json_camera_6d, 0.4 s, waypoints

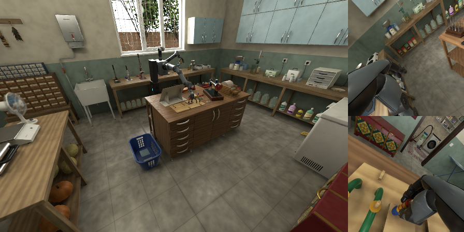R 272 -265 1937, 3 84 54, 25 51 -82, 12, tips 17 32 124, 25 62 125, 6 61 125, -13 40 67. L 158 -1170 2777, 2 85 53, -87 28 -41, 96, tips 17 13 122, 29 -106 123, 6 -107 125, -18 -107 121. Base. Camera 895, -2 -85 -53
{"right": {"position": [0.272, -0.265, 1.937], "rotation": [0.967, -0.157, 0.200, 0.253, 0.513, -0.820], "gripper": 0.012, "thumb": [0.017, 0.032, 0.124], "index": [0.025, 0.062, 0.125], "middle": [0.006, 0.061, 0.125], "ring": [-0.013, 0.040, 0.067]}, "left": {"position": [0.158, -1.170, 2.777], "rotation": [0.501, 0.449, -0.740, -0.865, 0.283, -0.414], "gripper": 0.096, "thumb": [0.017, 0.013, 0.122], "index": [0.029, -0.106, 0.123], "middle": [0.006, -0.107, 0.125], "ring": [-0.018, -0.107, 0.121]}, "base": [0.000, 0.000, 0.000]}

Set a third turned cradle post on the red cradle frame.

{"right": {"position": [0.272, -0.265, 1.937], "rotation": [0.967, -0.157, 0.200, 0.253, 0.513, -0.820], "gripper": 0.007, "thumb": [0.017, 0.035, 0.123], "index": [0.025, 0.058, 0.124], "middle": [0.006, 0.057, 0.124], "ring": [-0.013, 0.040, 0.066]}, "left": {"position": [0.158, -1.170, 2.777], "rotation": [0.501, 0.448, -0.740, -0.865, 0.283, -0.414], "gripper": 0.096, "thumb": [0.017, 0.013, 0.122], "index": [0.029, -0.106, 0.123], "middle": [0.006, -0.107, 0.125], "ring": [-0.018, -0.107, 0.121]}, "base": [0.000, 0.000, 0.000]}
